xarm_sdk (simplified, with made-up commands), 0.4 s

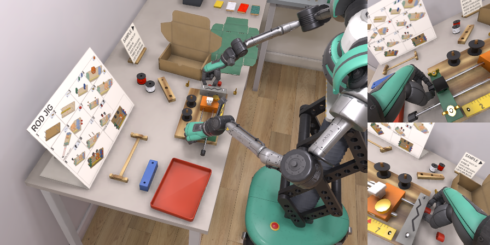R 515 -149 42, -2 25 -97, 100 3 -1, 3, tips 16 34 124, 16 60 125, 7 44 67, -9 40 59, -21 39 54. L 503 159 43, 1 -25 -97, -100 -4 0, 3, tips 15 -34 124, 16 -60 125, 6 -44 66, -10 -40 58, -21 -39 53. Base. Camera 315 1056 1157, 17 -64 -75, -96 -27 1
right.set_servo_cartesian([514.6, -149.1, 42.1, -179.4, -14.6, 91.7])
right.set_gripper_position(23)
right.move_thumb(15.7, 34.3, 123.5)
right.move_index(16.4, 60.1, 124.7)
right.move_middle(6.7, 43.8, 66.9)
right.move_ring(-9.5, 39.8, 59.2)
right.move_little(-21.0, 39.4, 54.0)
left.set_servo_cartesian([502.7, 158.6, 43.4, 179.9, -14.7, -87.8])
left.set_gripper_position(30)
left.move_thumb(15.3, -33.6, 123.8)
left.move_index(15.6, -60.3, 125.0)
left.move_middle(6.3, -43.6, 66.4)
left.move_ring(-9.5, -40.2, 58.5)
left.move_little(-21.1, -39.2, 53.5)
base.move(0.0, 0.0, 0.0)

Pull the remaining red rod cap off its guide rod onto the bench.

right.set_servo_cartesian([514.9, -154.7, 41.8, -179.3, -14.6, 91.8])
right.set_gripper_position(0)
right.move_thumb(19.1, 66.3, 107.7)
right.move_index(21.4, 29.4, 108.2)
right.move_middle(6.7, 43.8, 63.9)
right.move_ring(-9.5, 40.8, 57.2)
right.move_little(-21.0, 40.4, 52.0)
left.set_servo_cartesian([502.7, 163.9, 43.1, 179.9, -14.6, -87.9])
left.set_gripper_position(0)
left.move_thumb(19.2, -67.7, 107.0)
left.move_index(22.5, -27.3, 107.9)
left.move_middle(6.3, -44.7, 62.7)
left.move_ring(-10.5, -41.8, 56.1)
left.move_little(-21.1, -40.2, 51.5)
base.move(0.1, -0.1, 0.0)
